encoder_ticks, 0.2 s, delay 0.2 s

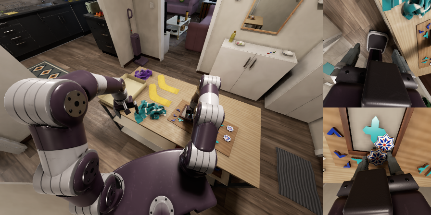R joints 31 54 21 86 0 20 -1, 412 -404 68, -1 1 -100, -51 -86 0, 56. L joints -20 17 8 107 0 48 20, 409 63 333, 0 0 -100, 0 -100 0, 94. Torso joints 769. Base. Camera 12 -23 876, 57 -17 -81, -29 -96 0
2406,2659,2286,3022,2051,2281,2035,56,1822,2245,2135,3267,2048,2592,2274,94,769,0,0,2048

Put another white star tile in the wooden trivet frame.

2389,2826,2172,2779,2050,2464,2011,52,1822,2244,2135,3269,2048,2592,2274,94,769,0,0,2048
